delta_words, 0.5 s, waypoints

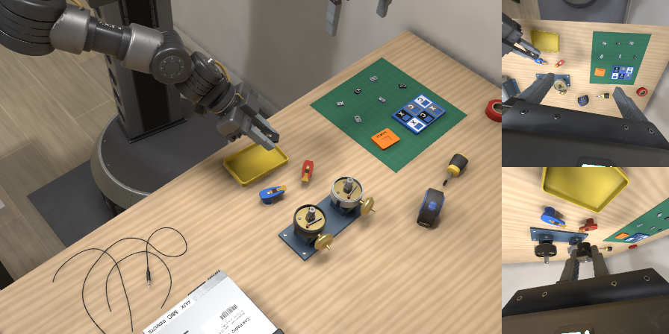R 63 874 746, 71 69 -14, 19 0 98, 23. L 222 657 867, 0 100 0, 86 0 51, 110. Camera 1001, 2 79 61, 100 -3 0

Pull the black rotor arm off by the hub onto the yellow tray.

R left 15 down 71 away 30 tipaway 0 close 23 L near 1
